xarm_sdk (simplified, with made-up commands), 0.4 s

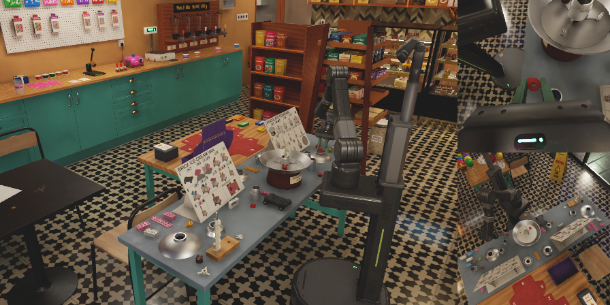R 205 -374 167, 14 59 -80, 97 -22 0, 26. Base. Camera 130 1826 1093, 26 -87 -41, -96 -29 0
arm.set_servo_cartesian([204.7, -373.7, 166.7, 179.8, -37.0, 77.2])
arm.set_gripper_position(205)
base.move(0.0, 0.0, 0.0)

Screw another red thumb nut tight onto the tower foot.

arm.set_servo_cartesian([284.3, -299.1, 204.9, 179.8, -37.4, 69.9])
arm.set_gripper_position(0)
base.move(-0.1, -0.2, 0.0)
